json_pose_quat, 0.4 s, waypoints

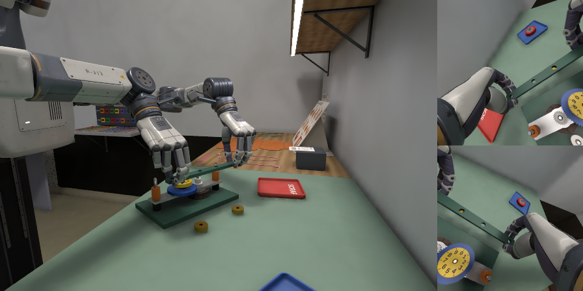R 581 -119 943, 3 5 -100, 84 -54 0, 15, tips 15 31 124, 24 61 125, 6 61 125, -10 42 57, -22 41 52. L 693 37 944, -4 -4 -100, -78 63 0, 15, tips 15 -29 124, 24 -60 126, 6 -59 125, -10 -40 58, -21 -40 53. Base. Camera 781 -603 1121, -20 96 -20, 98 20 0
{"right": {"position": [0.581, -0.119, 0.943], "rotation": [0.014, -0.878, -0.478, -0.022], "gripper": 0.015, "thumb": [0.015, 0.031, 0.124], "index": [0.024, 0.061, 0.125], "middle": [0.006, 0.061, 0.125], "ring": [-0.010, 0.042, 0.057], "little": [-0.022, 0.041, 0.052]}, "left": {"position": [0.693, 0.037, 0.944], "rotation": [0.027, 0.430, -0.903, 0.010], "gripper": 0.015, "thumb": [0.015, -0.029, 0.124], "index": [0.024, -0.060, 0.126], "middle": [0.006, -0.059, 0.125], "ring": [-0.010, -0.040, 0.058], "little": [-0.021, -0.040, 0.053]}, "base": [0.000, 0.000, 0.000]}

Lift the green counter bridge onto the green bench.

{"right": {"position": [0.617, -0.148, 0.873], "rotation": [0.012, -0.877, -0.479, -0.026], "gripper": 0.000, "thumb": [0.016, 0.046, 0.120], "index": [0.023, 0.054, 0.123], "middle": [0.006, 0.054, 0.123], "ring": [-0.010, 0.043, 0.056], "little": [-0.021, 0.041, 0.052]}, "left": {"position": [0.730, 0.008, 0.874], "rotation": [0.023, 0.430, -0.903, 0.012], "gripper": 0.000, "thumb": [0.016, -0.043, 0.120], "index": [0.023, -0.051, 0.123], "middle": [0.006, -0.054, 0.122], "ring": [-0.010, -0.042, 0.056], "little": [-0.021, -0.041, 0.051]}, "base": [-0.001, 0.000, 0.000]}
